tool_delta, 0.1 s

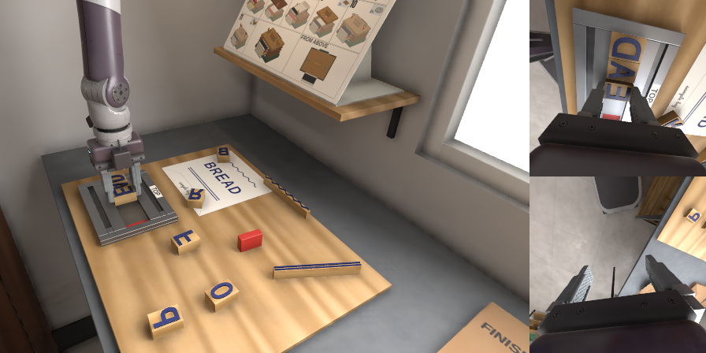R -213 227 70, 0 100 0, 41 0 91, 94. L -271 467 640, 0 100 -1, 83 1 55, 45. Base. Camera 514, 3 54 84, 100 -6 0

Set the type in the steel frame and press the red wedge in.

R500500500500500500500 L500500503500500500488 B500500500
